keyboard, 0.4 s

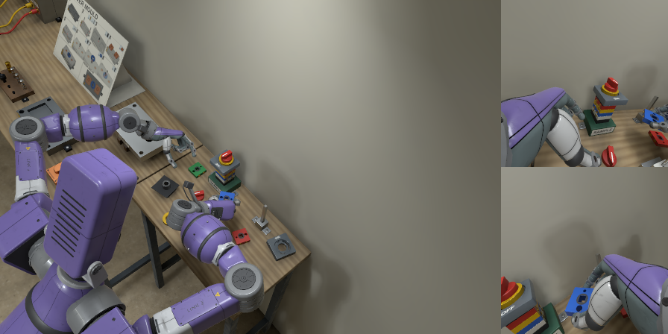R 33 1196 768, 12 67 74, 99 0 -16, 27, tips 15 18 124, 15 76 125, 6 45 63, -10 42 56. L -115 1189 916, 46 71 -54, -76 0 -65, 42, tips 16 -8 125, 15 -86 126, 6 -44 74, -10 -40 66. Base. Camera 1310, 7 80 60, 100 -9 0

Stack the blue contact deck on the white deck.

R> a20 r6 s16 q16 x15
